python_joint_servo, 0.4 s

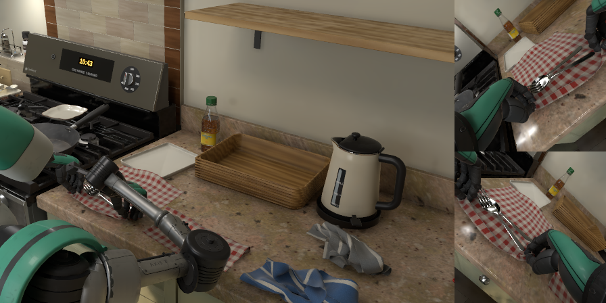R joints 83 23 -74 113 -140 90 -107, 485 55 928, 5 6 -100, 98 17 6, 0, tips 16 49 120, 23 59 125, 4 56 124, -13 54 122, -28 55 109. L joints 95 85 -85 126 69 -55 38, 493 269 928, 5 -7 -100, -98 18 -6, 0, tips 17 -48 120, 22 -59 126, 4 -53 123, -12 -52 122, -27 -55 109. Torso joints 201. Base. Camera -308 -752 1638, 77 48 -42, 54 -84 4
right.servo_j([1.450, 0.395, -1.298, 1.978, -2.440, 1.577, -1.868])
right.gripper.move(0.000)
right.move_thumb(0.016, 0.049, 0.120)
right.move_index(0.023, 0.059, 0.125)
right.move_middle(0.004, 0.056, 0.124)
right.move_ring(-0.013, 0.054, 0.122)
right.move_little(-0.028, 0.055, 0.109)
left.servo_j([1.658, 1.477, -1.480, 2.193, 1.199, -0.954, 0.666])
left.gripper.move(0.000)
left.move_thumb(0.017, -0.048, 0.120)
left.move_index(0.022, -0.059, 0.126)
left.move_middle(0.004, -0.053, 0.123)
left.move_ring(-0.012, -0.052, 0.122)
left.move_little(-0.027, -0.055, 0.109)
torso.move(0.201)
base.move(0.000, 0.000, 0.000)

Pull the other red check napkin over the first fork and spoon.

right.servo_j([1.453, 0.396, -1.296, 1.979, -2.435, 1.580, -1.870])
right.move_thumb(0.018, 0.066, 0.110)
right.move_index(0.020, 0.042, 0.118)
right.move_middle(0.004, 0.051, 0.122)
right.move_ring(-0.013, 0.053, 0.122)
right.move_little(-0.028, 0.056, 0.109)
left.servo_j([1.659, 1.477, -1.478, 2.193, 1.204, -0.959, 0.663])
left.move_thumb(0.019, -0.067, 0.110)
left.move_index(0.020, -0.041, 0.119)
left.move_middle(0.005, -0.049, 0.121)
